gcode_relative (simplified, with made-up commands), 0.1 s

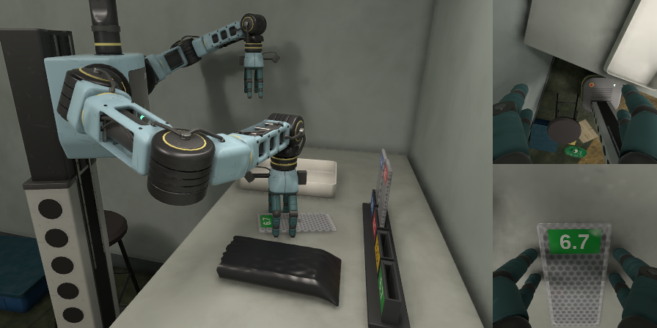R 458 -199 13, 0 0 -100, 7 100 0, 93, tips 19 -54 131, 19 55 131, -19 54 131, -19 -55 131. L 443 300 245, 0 0 -100, 0 -100 0, 112, tips 19 66 131, 19 -66 131, -19 -66 131, -19 66 131. Base. Camera 312 -908 412, 8 94 -34, 100 -9 0

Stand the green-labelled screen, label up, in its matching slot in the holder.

T1 G91 G1 X0.0 Y0.0 Z0.0 A0.0 B0.0 C0.0 S67.3
T1 M100 (thumb) 0.0 3.2 0.0
T1 M100 (index) 0.0 -1.9 -0.1
T1 M100 (middle) 0.0 -2.2 -0.1
T1 M100 (ring) 0.0 2.1 0.0
